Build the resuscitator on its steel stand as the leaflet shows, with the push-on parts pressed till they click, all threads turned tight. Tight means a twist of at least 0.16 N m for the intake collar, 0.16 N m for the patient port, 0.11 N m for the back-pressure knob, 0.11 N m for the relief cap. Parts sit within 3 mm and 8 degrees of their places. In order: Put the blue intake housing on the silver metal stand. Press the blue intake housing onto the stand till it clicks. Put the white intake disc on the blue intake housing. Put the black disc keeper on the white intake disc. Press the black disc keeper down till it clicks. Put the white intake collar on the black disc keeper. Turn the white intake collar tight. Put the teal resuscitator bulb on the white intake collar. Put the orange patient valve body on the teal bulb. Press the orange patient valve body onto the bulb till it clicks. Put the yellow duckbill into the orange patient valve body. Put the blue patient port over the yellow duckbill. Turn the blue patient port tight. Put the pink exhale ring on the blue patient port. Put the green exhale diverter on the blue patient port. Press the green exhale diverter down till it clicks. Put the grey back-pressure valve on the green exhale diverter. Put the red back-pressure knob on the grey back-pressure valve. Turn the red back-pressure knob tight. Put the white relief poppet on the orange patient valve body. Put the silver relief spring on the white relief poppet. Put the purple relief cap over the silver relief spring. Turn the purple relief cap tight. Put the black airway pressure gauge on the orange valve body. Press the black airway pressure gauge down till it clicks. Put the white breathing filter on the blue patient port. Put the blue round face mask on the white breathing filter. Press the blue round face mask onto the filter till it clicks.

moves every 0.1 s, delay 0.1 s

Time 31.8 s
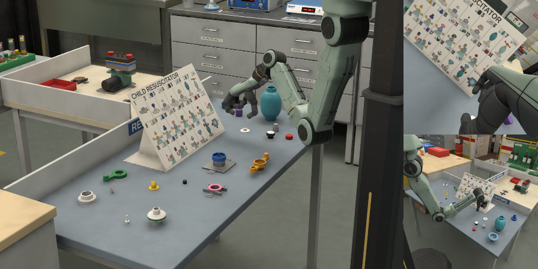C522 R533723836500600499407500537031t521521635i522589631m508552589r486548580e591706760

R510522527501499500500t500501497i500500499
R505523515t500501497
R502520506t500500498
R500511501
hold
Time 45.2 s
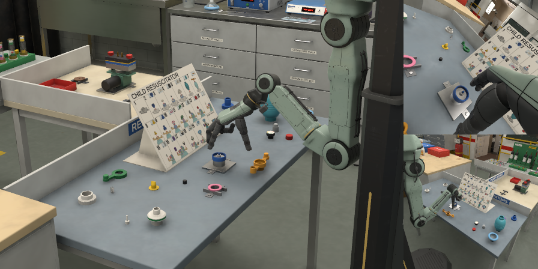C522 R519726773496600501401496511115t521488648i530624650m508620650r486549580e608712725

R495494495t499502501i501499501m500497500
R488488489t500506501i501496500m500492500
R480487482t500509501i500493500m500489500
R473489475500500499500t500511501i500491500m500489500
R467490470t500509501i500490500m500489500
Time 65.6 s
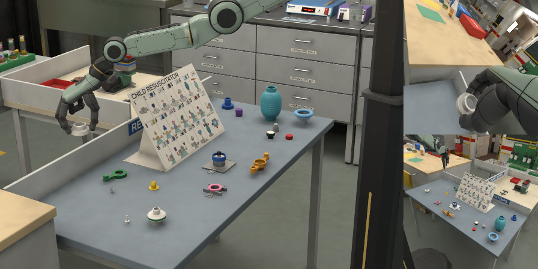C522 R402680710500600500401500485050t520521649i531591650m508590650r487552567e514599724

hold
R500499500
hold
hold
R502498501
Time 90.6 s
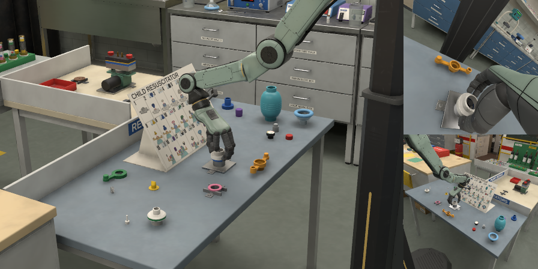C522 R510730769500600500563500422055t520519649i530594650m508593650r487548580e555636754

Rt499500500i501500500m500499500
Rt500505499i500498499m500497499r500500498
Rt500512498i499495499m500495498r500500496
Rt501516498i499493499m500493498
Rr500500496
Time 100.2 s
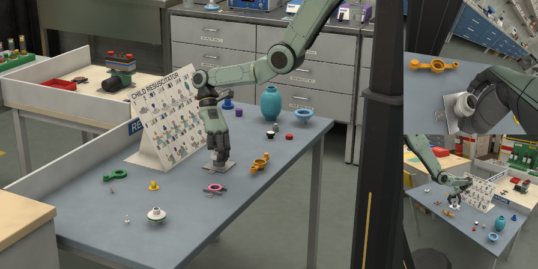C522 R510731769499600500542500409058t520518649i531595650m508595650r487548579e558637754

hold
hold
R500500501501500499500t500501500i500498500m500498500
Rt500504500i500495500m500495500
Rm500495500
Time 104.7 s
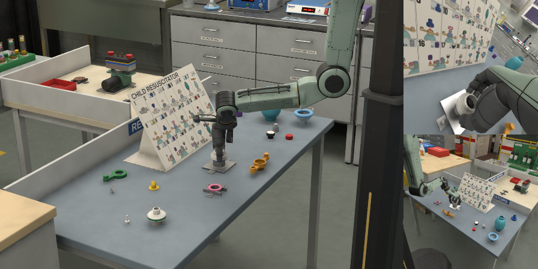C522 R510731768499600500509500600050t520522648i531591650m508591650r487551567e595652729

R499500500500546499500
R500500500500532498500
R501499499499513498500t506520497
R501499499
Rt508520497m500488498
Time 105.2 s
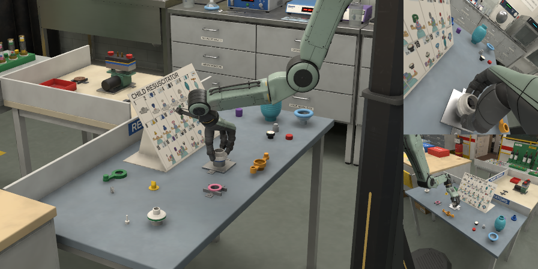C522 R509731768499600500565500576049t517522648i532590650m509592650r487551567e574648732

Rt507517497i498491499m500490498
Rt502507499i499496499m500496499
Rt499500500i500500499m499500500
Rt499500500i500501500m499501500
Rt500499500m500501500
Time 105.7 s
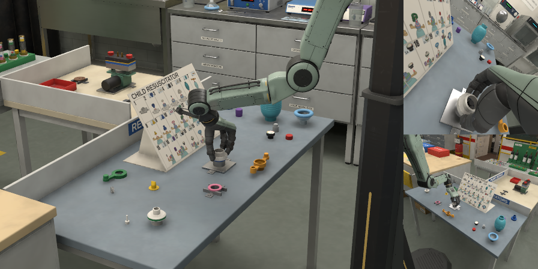C522 R509731768500600500565500576051t517521648i532591649m509592650r487551567e574648732

Ri500501501m500501500
Rt500498500i500502500m500502500
Rt500496500i500504500m500504500
R500500500m500503500
Rt501497500i499501500m500501500r500499503
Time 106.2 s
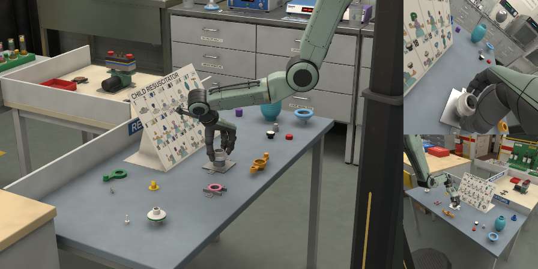C522 R510731768500600500566500576058t517518649i532595650m508596650r487551567e574648732

Ri499500500r500499506
Rt502500500r500499507
Rr500499507
Rr500499506
Rr500499505
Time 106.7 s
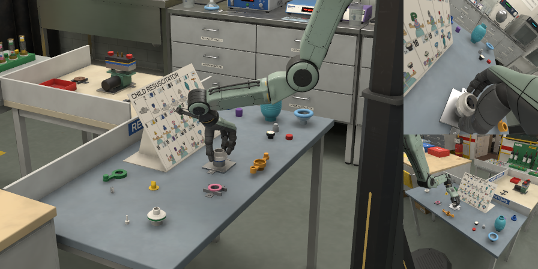C522 R510731768500600500566500576060t519516649i531596650m508596650r487550576e574648732

R500499500r500499503
R500492500
R501482500t501501500i500499500m500498500
R504476508500499500500m500499500
R510473518500497500500t501508500i499496500m500496499r500500499
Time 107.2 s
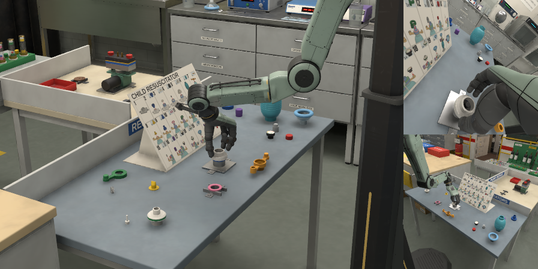C522 R510725769500600500565500576059t519517649i531595650m508595650r487548580e575648732

R516476530500493500500t500502500i500498500m500498500r500500501
R520482539500489500500t500506500i499497500m500496500r500500499
R523486544501486500500t500499500i500499500m500499500r500500501
R524487545501484500500
R523488544501482500500i500501500m500501500
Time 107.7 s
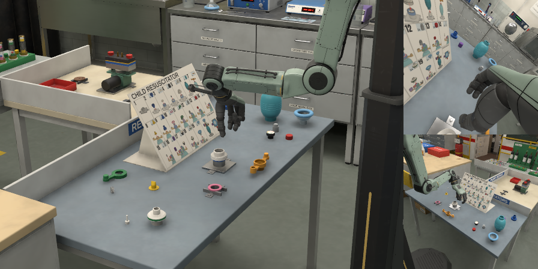C522 R520714788500600499550501587051t520521649i530592650m508592650r487548580e588651733

R523488544501481500500
R523489543502480500500t500499500
R522490542502480500500
R521491540502481500500
R519491538501481500500
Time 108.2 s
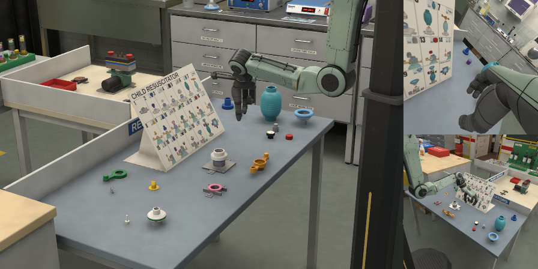C522 R532708811500600499516501599054t520520649i530593650m508592650r487548580e600652730

R519491535501482500500
R518492534502483500500
R517493533502484500500
R517493533501484500500
R517493533500484500500
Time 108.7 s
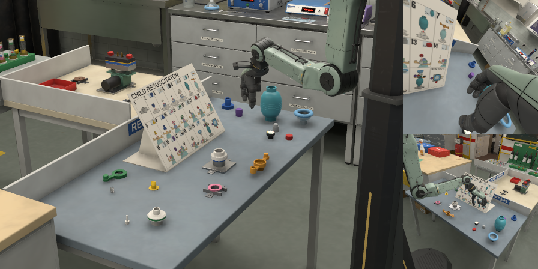C522 R543703832500600499479501598054t520520649i530593650m508592650r487548580e601652732

R517492533501484500500
R518492534501484500500
R518492535500484500500
R520492538500484500500
R521492541501483500500
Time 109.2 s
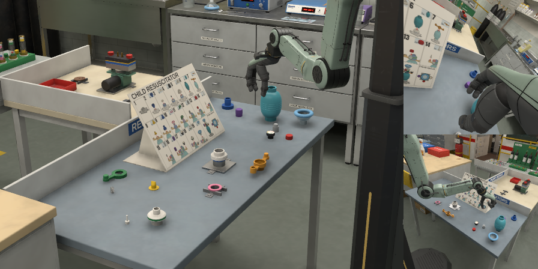C522 R552700849500600499453501588054t520520649i530593650m508592650r487548580e598651742

R522492544501484500500
R523492544500485500500
R522493541500487500500
R520496537501490500500
R514502527501494499500
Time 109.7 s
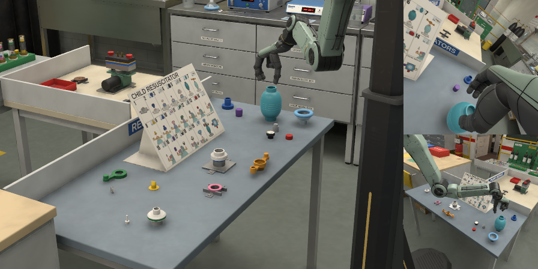C522 R564696872500600499430500571054t520520649i530593650m508592650r487548580e599644767

R508508516
R504508507
hold
hold
hold
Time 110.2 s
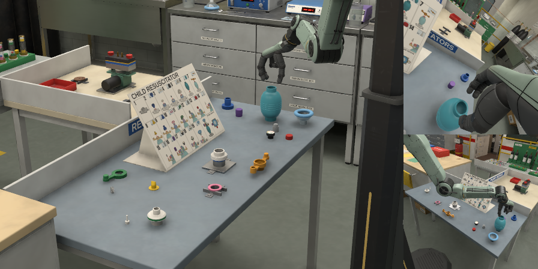C522 R567698879500600500427500569054t520520649i530593650m508592650r487548580e600640776

R498507499
R497513499
R498516499
R499515500
R500513500
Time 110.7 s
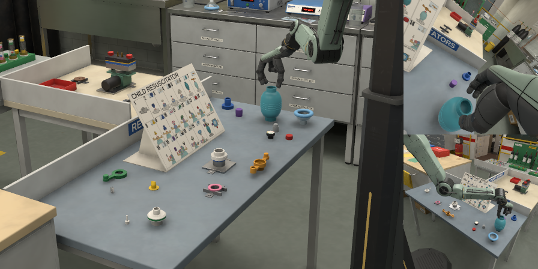C522 R566705878500600500427500569054t520520649i530593650m508592650r487548580e599640776

R501510500
R501507500
R500505500
hold
hold
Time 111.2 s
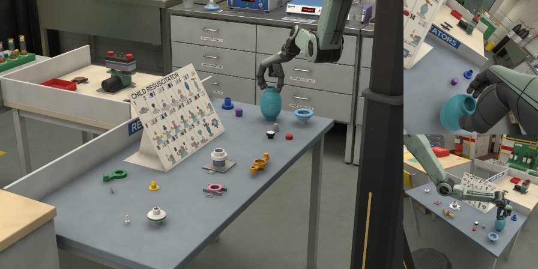C522 R567708879500600500428500569054t520520649i530593650m508592650r487548580e599640776

Rt500502500i500498500m500498500
Rt500505500i500495500m500495500
hold
R500501500t500505500i500495500m500495500
Rt500504500i500495500m500495500
Rt500504500i500495500m500495500
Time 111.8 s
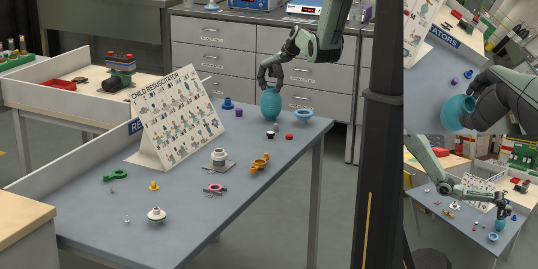C522 R567709879501600500427500569043t520525649i530587650m508587650r487548580e599640776

Rt500504500i500495500m500495500
Rt500504500i500495500m500495500
Rt500499500i500495500m500500499
Rt500505499i500498500m500497499r500500499
Rt501518496i499494498m499492497r500500497
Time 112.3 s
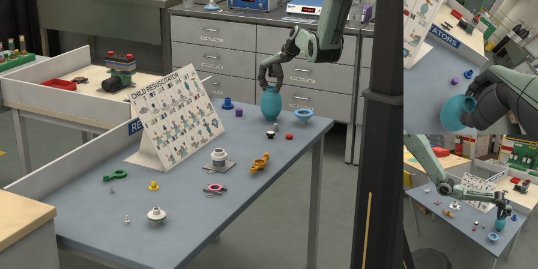C522 R567709879501600500427500569037t520526649i531581650m508583650r487548580e599640776

Rt502530492i499489497m499487496r500500496
Rt502523494i499490497m499490497
Rt501522494i499489497m500488496r500500496
hold
Rr500500497
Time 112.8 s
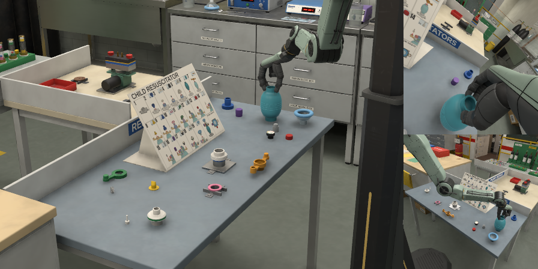C522 R567709879500600500427500569033t520529648i531581650m508582650r487548575e599640776

Rr500501497
R500498499
R498491496r500501497
R495483491
R488481478r500501497
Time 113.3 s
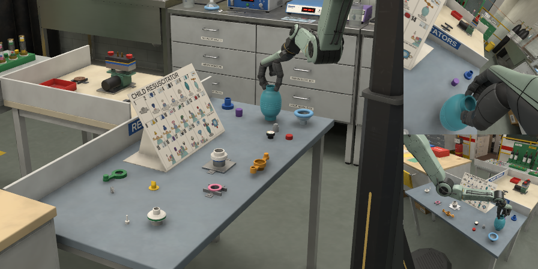C522 R566706877500600500427500569033t520529648i531581650m508582650r487550571e599640775

R482485464t502524494i498489497
R478488456t502527492i498487496m499486495r500501498
R476489454t503530491i498485496m499485495r500501499
R475490454t503531490m499484494
R475491453
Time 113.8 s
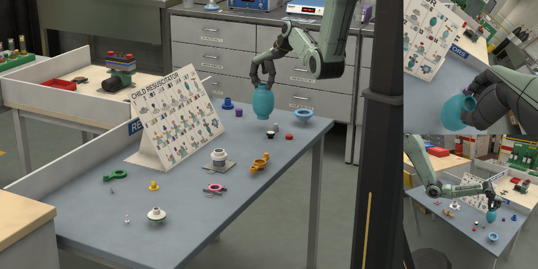C522 R555698856501600501428500569032t520529648i531581650m508582650r487551568e598648757

R476492453
R476492453
R475492453
R475492453
R476493453
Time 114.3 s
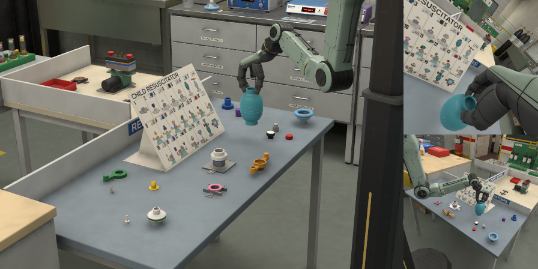C522 R541694830501600501428500569032t520530648i531581650m507582650r487551568e600652737

R476493453
R476493453
R475493453
R475494453
R476494454
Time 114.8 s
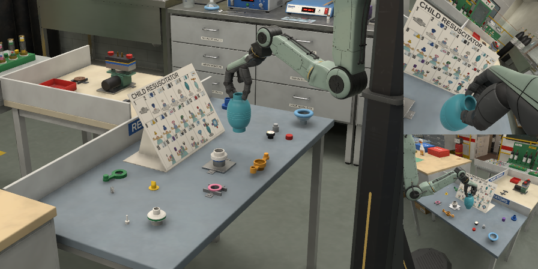C522 R528690804501600501428500569032t520530648i531581650m507582650r487551568e607652724

R476495453
R476495453
R476496454
R477498457
R481501464t502530490i498484495
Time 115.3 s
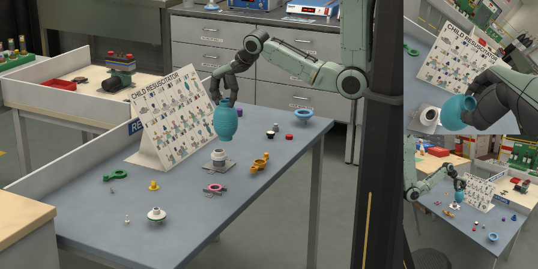C522 R515687778501600501428500569032t520530648i531581650m507582650r487551568e614651723

R485504473
R492503486
R498501496
hold
R501500500499500501500
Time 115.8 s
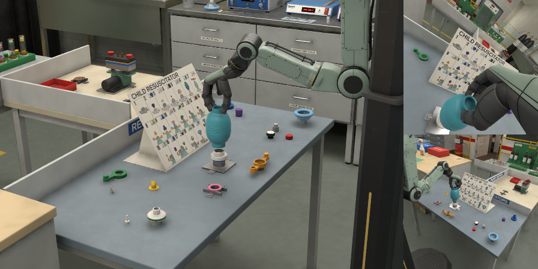C522 R509688768501600501428500569032t520530648i531581650m507582650r487551568e614652725

hold
hold
R499500501
hold
R499500501 B499500500
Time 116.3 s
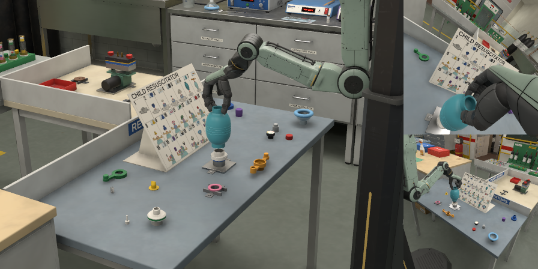C522 R509688769500600500428500569032t520530648i531581650m507582650r487551568e614652725

R499499502 B498500500
R498499502 B496500500
R497499502 B495500500
R497500503 B495500500
R496500504 B495500500
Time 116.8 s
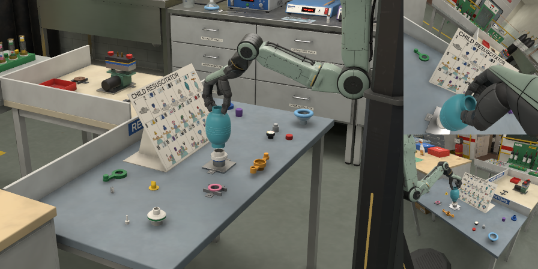C522 R509688768500600500428500569032t520530648i531581650m507582650r487551568e614652724

R495500505 B493500500
R494499506 B492500500
R494499505 B492500500
R494499505 B491500500
R493500507 B490500500
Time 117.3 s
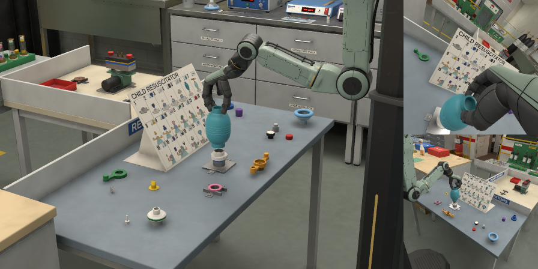C522 R509689769500600500428500569032t520530648i531581650m507582650r487551568e613652723

R492499508 B489500500
R492499508 B489500500
R492499508 B488500500
R491500509 B487500500
R490500509 B486500500
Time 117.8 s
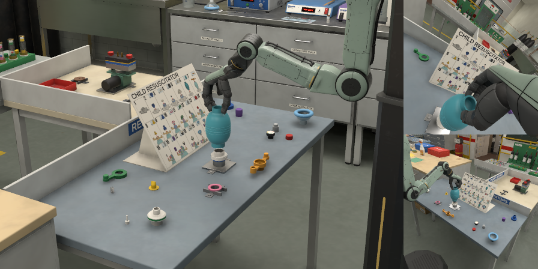C522 R509688769500600500428500569032t520530648i531581650m507582650r487551568e612652720

R490499509 B486500500
R490499509 B486500500
R489499510 B486500500
R489499511t501530491i497483495m501485495 B485500500
R489500511 B484500500
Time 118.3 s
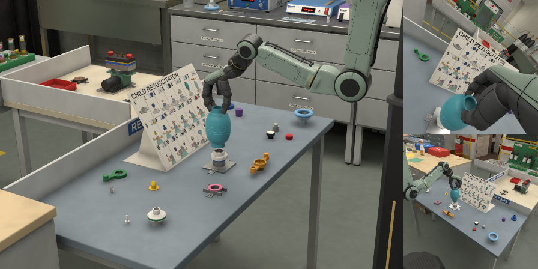C522 R509688769500600500428500569032t520530648i531581650m507582650r487551568e611652718

R489500511 B484500500
R489499511 B484500500
R488499511 B483500500
R488500511 B483500500
R488499511 B483500500
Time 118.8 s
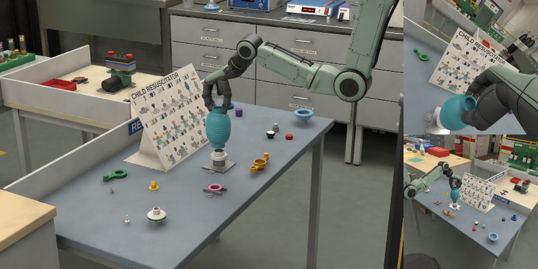C522 R509689769500600500428500569033t519529648i530580650m509582650r487551568e610651716

R488499511 B483500500
R487499512 B483500500
R488500512 B483500500
R488500512 B483500500
R488499512t504531490i498484495 B483500500
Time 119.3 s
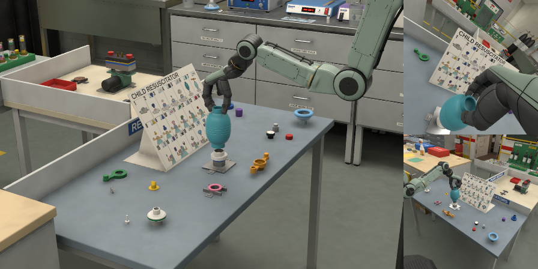C522 R509689769500600500428500569033t519529648i530580650m509582650r487551568e609649713

R488499511 B483500500
R488499511 B484500499
R489499511 B484500499
R489499511 B484500500
R489500510 B484500500
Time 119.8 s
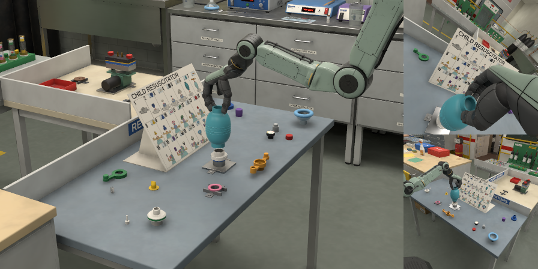C522 R509689769500600500428500569033t519529648i530581650m509582650r487551568e609647712

R489499510 B485500500
R490499510 B485500500
R490499510 B486500500
R490500509 B486500500
R490499509 B487500500
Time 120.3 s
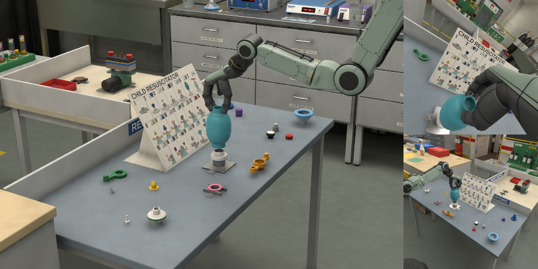C522 R510688769500600500428500569033t519529648i530581650m509582650r487551568e609644710

R491500508 B488500500
R492499508 B488500500
R493500508 B489500500
R493499507 B490500500
R493500507 B490500500
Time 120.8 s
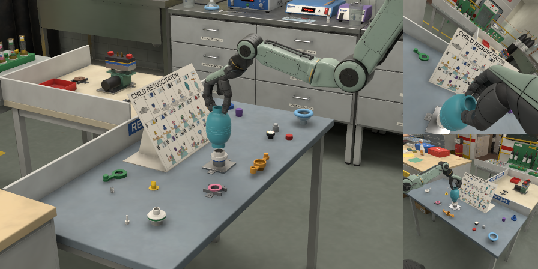C522 R510688769500600500428500569033t519529648i530581650m509582650r487551568e609641709

R493500507 B490500500
R494499506 B492500500
R496499504 B493500500
R496500504 B494500500
R495499504t505531490m499484494 B494500500
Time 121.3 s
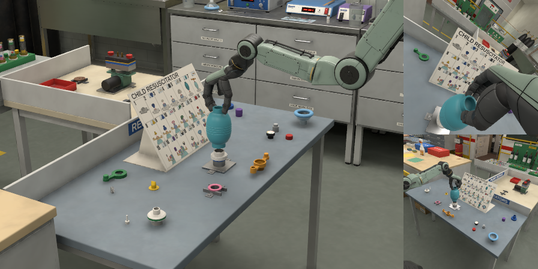C522 R510689769500600500428500569033t519529648i530581650m509582650r487551568e609639708

R496499504 B495500500
R498500502 B496500500
R498500502 B497500500
hold
hold
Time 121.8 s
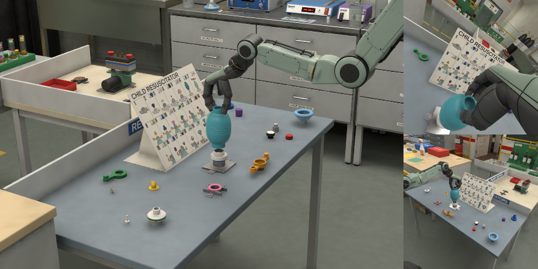C522 R510688769500600500428500569032t521529649i530581650m509581650r487551568e609637707

hold
hold
R500499500t502531490
hold
hold
hold
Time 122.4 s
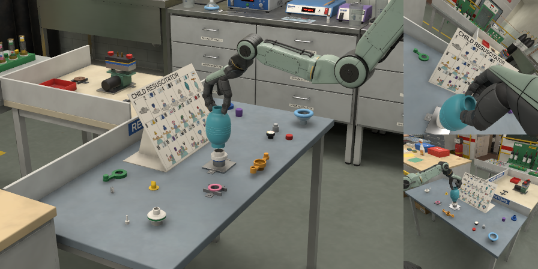C522 R510688769500600500428500569032t521529649i530581650m509581650r487551568e609637708

R500505500
R499509500
R499509500
R499505500
hold
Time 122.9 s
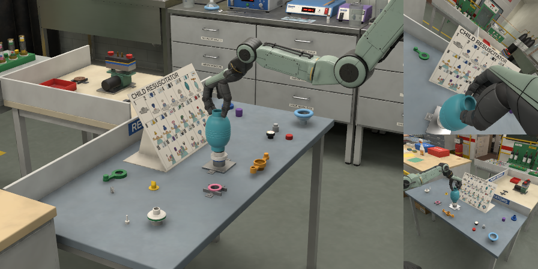C522 R509692769500600500428500569032t521529649i530581650m509581650r487551568e608637708

hold
Rt501531490
hold
R501500500
R502500501
R503500502
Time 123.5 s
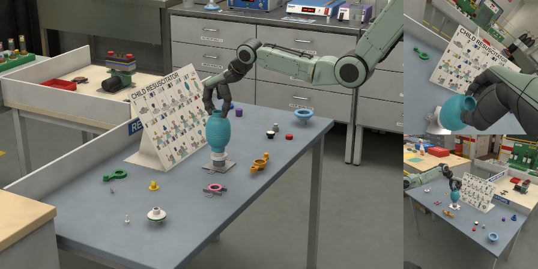C522 R509692769500600500428500569032t520529648i530581650m509581650r487551568e609637707

R502500502
hold
R500501500
R500503500
R500504500
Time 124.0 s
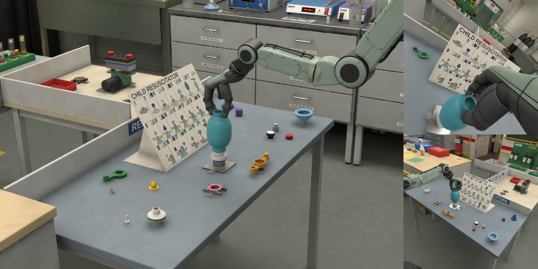C522 R510693770500600500428500569032t520529648i530581650m509581650r487551568e609637708

R500504500
hold
hold
hold
R500502499t504544483i498477492m499478491
R500504498t505549478i497474490m498475489
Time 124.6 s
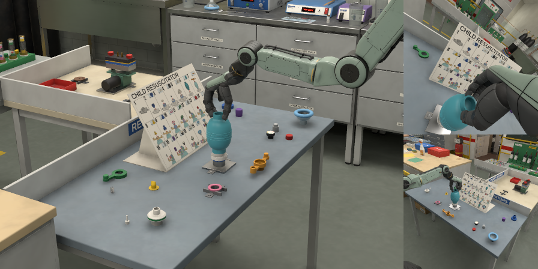C522 R510694770500600500428500569032t520529648i530581650m509581650r487551568e609637708

R500504498t505551477i497472490m498473488
R500503498t506551477
R500503499
R500502500
R500505500
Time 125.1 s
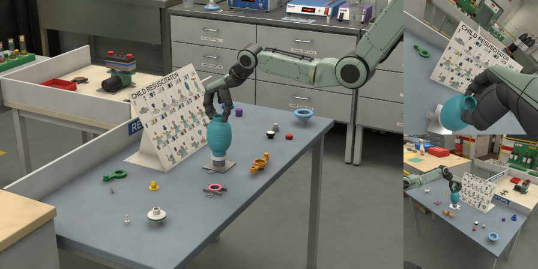C522 R510696769500600500428500569031t520530649i532579650m507581650r487551568e609638707

R500509500
R501512499
R502516499
R502520500t506553476i496475491
R501523501
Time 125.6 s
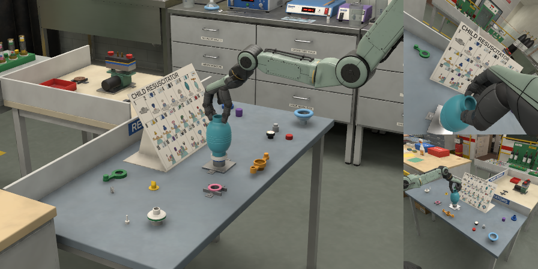C522 R509697769499600501428498569031t520529649i532579650m507580649r487551568e609637707

R502527500
R502530500
R503531500
hold
hold
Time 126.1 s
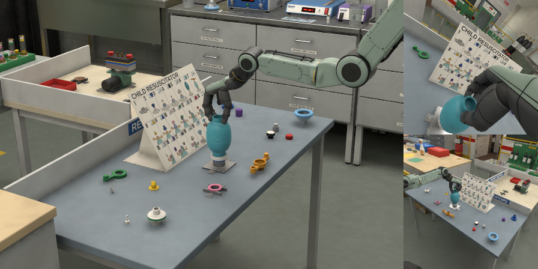C522 R509697769497600502428496569031t519527649i532576649m507579647r487551568e608637708

R503522499
R503514499
R503507500
R503501500t505543485i497483494m500482494
R503500500t501515497i499494498m500493498
